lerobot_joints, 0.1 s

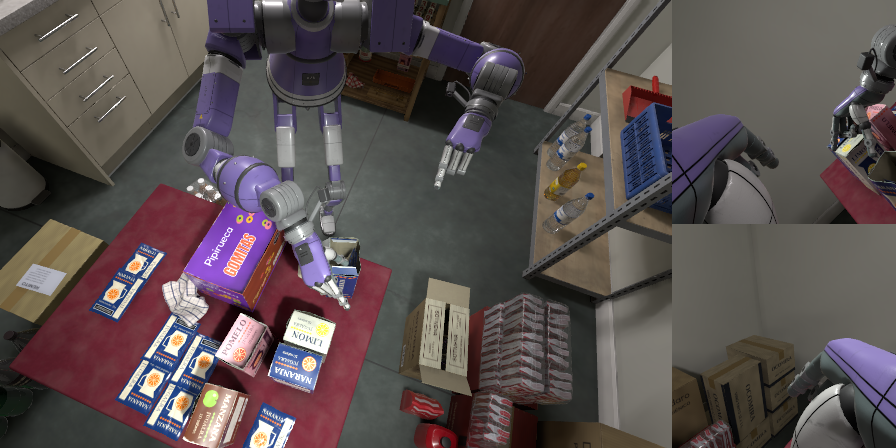R joints 85 20 -49 83 35 -50 65, 692 23 192, 22 62 -75, 98 -12 19, 64, tips 15 -7 124, 15 101 125, 7 44 74, -10 40 66. L joints 56 74 -6 122 85 -49 -4, 517 251 320, 44 -21 -87, -68 56 -47, 72, tips 15 12 123, 15 -105 124, 7 -44 74, -10 -40 66. Torso joints 379. Base. Camera 930 -70 877, -49 11 -87, 12 99 7
{"right_j1.pos": 85.5, "right_j2.pos": 19.7, "right_j3.pos": -49.3, "right_j4.pos": 82.7, "right_j5.pos": 34.8, "right_j6.pos": -50.1, "right_j7.pos": 65.4, "right_grip.pos": 67, "right_thumb_x.pos": 15.2, "right_thumb_y.pos": -7.1, "right_thumb_z.pos": 124.1, "right_index_x.pos": 14.8, "right_index_y.pos": 100.5, "right_index_z.pos": 125.2, "right_middle_x.pos": 6.6, "right_middle_y.pos": 44.0, "right_middle_z.pos": 73.9, "right_ring_x.pos": -9.9, "right_ring_y.pos": 40.2, "right_ring_z.pos": 66.2, "left_j1.pos": 55.7, "left_j2.pos": 74.3, "left_j3.pos": -6.2, "left_j4.pos": 121.9, "left_j5.pos": 85.4, "left_j6.pos": -48.8, "left_j7.pos": -4.2, "left_grip.pos": 75, "left_thumb_x.pos": 15.1, "left_thumb_y.pos": 12.3, "left_thumb_z.pos": 123.0, "left_index_x.pos": 15.1, "left_index_y.pos": -105.5, "left_index_z.pos": 123.7, "left_middle_x.pos": 6.6, "left_middle_y.pos": -43.9, "left_middle_z.pos": 74.1, "left_ring_x.pos": -9.9, "left_ring_y.pos": -40.1, "left_ring_z.pos": 66.4, "t1.pos": 378.7, "forward.pos": 0.0, "left.pos": 0.0, "turn_left.pos": 0.0}

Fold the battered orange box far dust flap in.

{"right_j1.pos": 84.0, "right_j2.pos": 19.2, "right_j3.pos": -49.4, "right_j4.pos": 81.0, "right_j5.pos": 33.7, "right_j6.pos": -47.6, "right_j7.pos": 64.8, "right_grip.pos": 67, "right_thumb_x.pos": 15.2, "right_thumb_y.pos": -6.9, "right_thumb_z.pos": 124.1, "right_index_x.pos": 14.8, "right_index_y.pos": 99.9, "right_index_z.pos": 124.8, "right_middle_x.pos": 6.6, "right_middle_y.pos": 44.0, "right_middle_z.pos": 73.4, "right_ring_x.pos": -9.9, "right_ring_y.pos": 39.9, "right_ring_z.pos": 65.7, "left_j1.pos": 55.7, "left_j2.pos": 74.3, "left_j3.pos": -6.2, "left_j4.pos": 121.8, "left_j5.pos": 85.5, "left_j6.pos": -48.7, "left_j7.pos": -4.2, "left_grip.pos": 75, "left_thumb_x.pos": 15.0, "left_thumb_y.pos": 12.0, "left_thumb_z.pos": 123.1, "left_index_x.pos": 15.5, "left_index_y.pos": -105.7, "left_index_z.pos": 124.2, "left_middle_x.pos": 6.6, "left_middle_y.pos": -43.9, "left_middle_z.pos": 74.0, "left_ring_x.pos": -10.1, "left_ring_y.pos": -40.2, "left_ring_z.pos": 66.2, "t1.pos": 378.7, "forward.pos": 0.1, "left.pos": 0.0, "turn_left.pos": 0.0}
